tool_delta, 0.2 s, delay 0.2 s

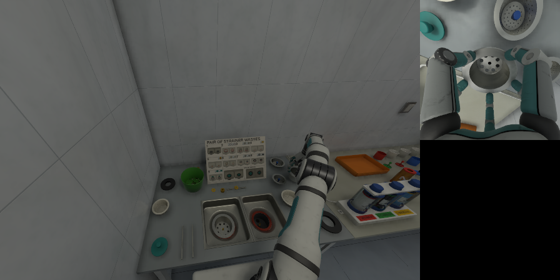R 590 704 654, 0 100 0, 33 0 95, 94, tips 0 -54 146, 53 -18 146, 33 44 147, -34 45 147, -54 -19 147. Base. Camera 1649, 0 57 82, 100 0 0

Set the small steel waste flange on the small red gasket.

R505492479500500500485t500503499i491503499m493492499r507492499l511505499 B500500500
